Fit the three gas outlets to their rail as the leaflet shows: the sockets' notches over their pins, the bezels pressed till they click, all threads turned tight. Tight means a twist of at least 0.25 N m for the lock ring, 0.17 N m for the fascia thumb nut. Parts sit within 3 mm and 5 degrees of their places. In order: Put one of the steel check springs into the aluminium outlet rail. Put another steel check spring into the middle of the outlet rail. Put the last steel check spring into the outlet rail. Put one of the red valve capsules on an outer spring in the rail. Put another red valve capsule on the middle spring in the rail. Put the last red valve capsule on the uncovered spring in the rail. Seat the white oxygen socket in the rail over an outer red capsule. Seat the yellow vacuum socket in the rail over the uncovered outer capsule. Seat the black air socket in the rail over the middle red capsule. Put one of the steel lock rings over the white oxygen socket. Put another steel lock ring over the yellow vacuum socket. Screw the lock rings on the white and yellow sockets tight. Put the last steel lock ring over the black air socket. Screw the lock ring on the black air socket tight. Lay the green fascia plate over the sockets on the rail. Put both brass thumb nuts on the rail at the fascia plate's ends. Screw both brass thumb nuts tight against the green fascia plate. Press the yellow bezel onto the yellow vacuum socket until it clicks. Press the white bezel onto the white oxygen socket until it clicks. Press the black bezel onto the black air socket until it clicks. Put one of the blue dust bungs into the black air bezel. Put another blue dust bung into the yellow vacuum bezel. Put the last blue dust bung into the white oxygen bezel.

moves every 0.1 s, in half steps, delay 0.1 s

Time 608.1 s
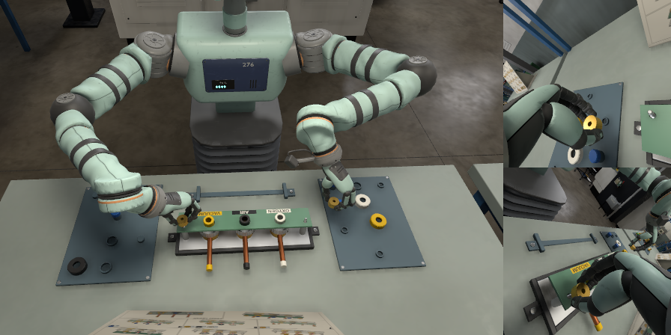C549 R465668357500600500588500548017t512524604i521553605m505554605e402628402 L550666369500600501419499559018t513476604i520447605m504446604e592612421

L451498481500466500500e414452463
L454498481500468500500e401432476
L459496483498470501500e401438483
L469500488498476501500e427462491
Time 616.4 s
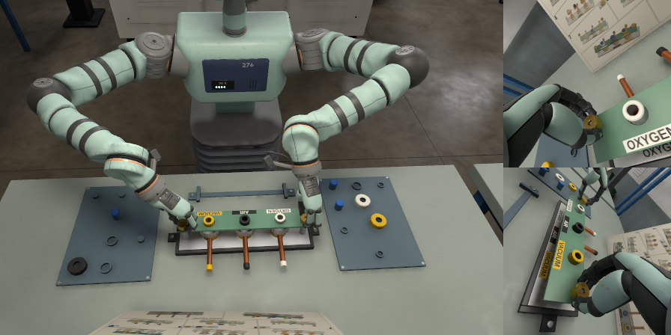C549 R464672357499600501581501442018t511524604i521553605m505554605e386623412 L536672363500600500481500598018t513475604i520445605m505444605e594608424

R499496503499602498500m500494498 L501496502500602500500
R501496502500602500500 L501498502499602503500
R501496502498602501500 L501496502499600503500
R501496502499602503500 L500496500501600502500
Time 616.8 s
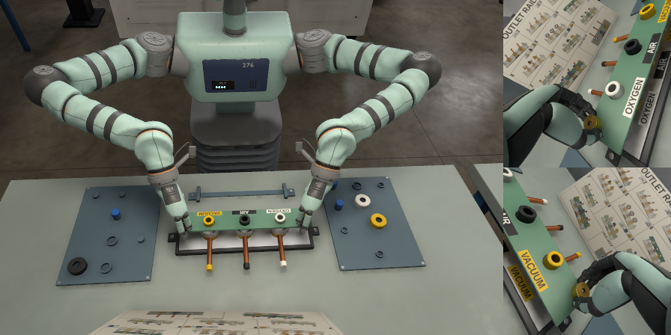C549 R464672357501600501518501402017t511524604i521554605m505555605e391616409 L537672363501600500555500583018t513476604i520446605m505445605e604615430

R501496502499602503500 L498498501501600502500
R501496502499602503500t505516495e594454466 L498496501502602503500
R501496502499600503500 L498496501502600503500
R501494502500588504500 L497496502502588503500
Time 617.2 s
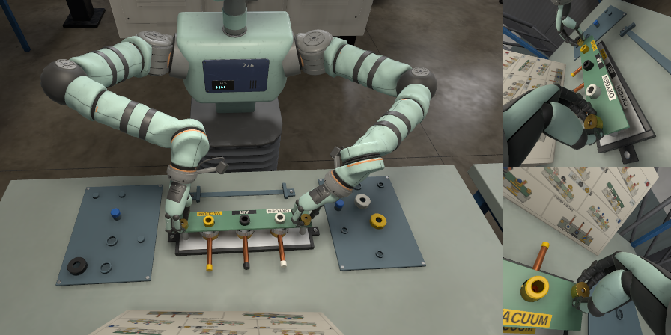C549 R465672357502600500453501412017t511524604i521554605m505555605e404609404 L537672363501600499595499531018t514476604i520446605m505445605e603623428

R501494502500572504500 L497496502501574502500e451520457
R499494503501556502500 L495496503502556499500t499486496
R499494503501540502500 L495496503502538499500
R501494502501520502500 L495496503503520501500
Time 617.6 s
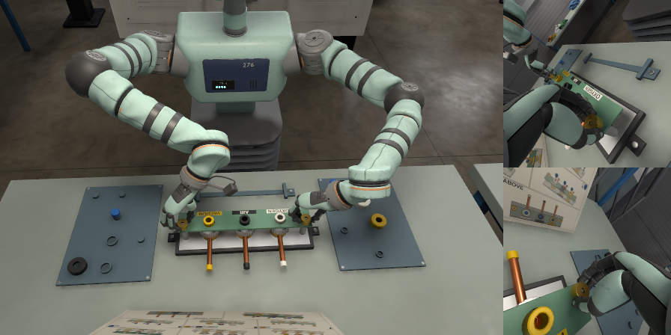C549 R465672357501600500415501448017t512524604i521554605m505555605e422601402 L537672362500600499598500479018t514476604i520446605m505445605e594628419

hold
Rt505515495i497491497
L498496504500500500500t498485496m500505498
hold
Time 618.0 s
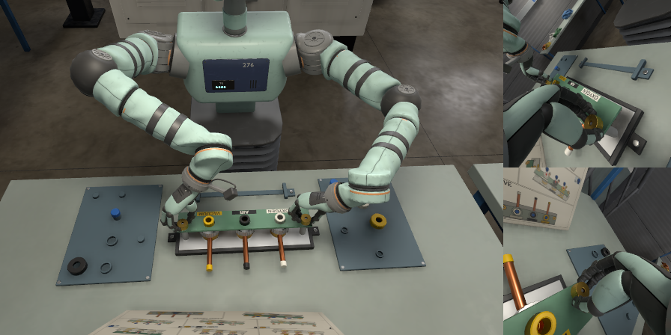C549 R465672357500600500413500450018t512524604i520554606m505555605e423601402 L537672362499600500597501476018t513476604i520446605m505445605e593629419

Rt503511497i499493498m500495498 Lt498489496i499505498m500504498
Rt501504499i500497499m500498499 L497496502502498499500t500496499i500502499m500502499
R498496501500494500500t499499500i501500500m500501500 L497496502502494499500t501501500i500499500m500499500
R498496501500476500500t499499500i500501500m500501500 L497496502500476500500t501501500i500498500
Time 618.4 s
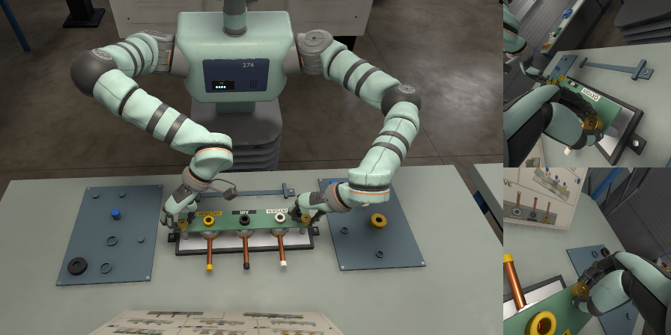C549 R465672357500600500414500449020t513523604i520555606m505556605e423601402 L537672362500600500598500478020t513477604i521445605m505445605e593629419

R499496503501454502500t500498500i500502500m500502500 L498496504500454500500t500502500i500498500m500498500
R499496503501428502500t500498500i500503500m500503500 L498496504500428500500t500502500i500497500m500497500
R499496503500408500500t500495500i500506500m500506500 L499496503500408500500t500505500i500494500m500495500
R498498504501400497500 L499496503498400501500t500504500
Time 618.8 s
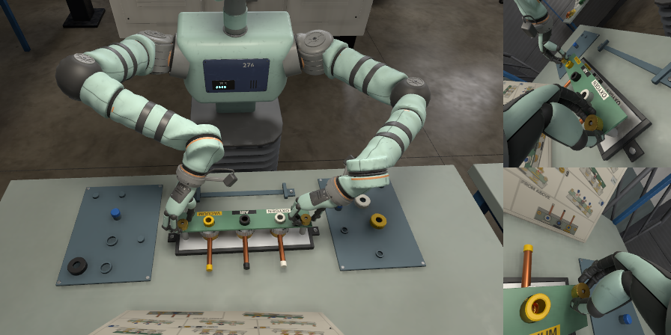C549 R465672357499600500450500413026t512521604i520559606m505559605e409606403 L537672362500600500596499529026t513480605i521442605m505441605e602625426

R495498503501398497500m500503500 L498496504498398501500
R496498500500398500500i500501500 L497496502500400500500
R497498502500396500500 L497496502500400500500
R498498501499396498500 L499496503498398501500
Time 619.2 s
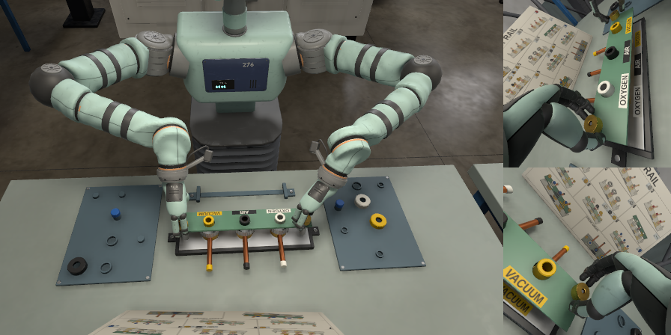C549 R465672358499600501515501401032t512518604i520562606m505562605e395614408 L537672363500600501557499582032t513483604i521438605m505439605e604617430

R498498501501398497500 L498496501497396499500
R498496501501398497500 L500496500499396498500
R497496499501398497500 L500496500499396498500
R499498498501398497500 L500496500500396496500
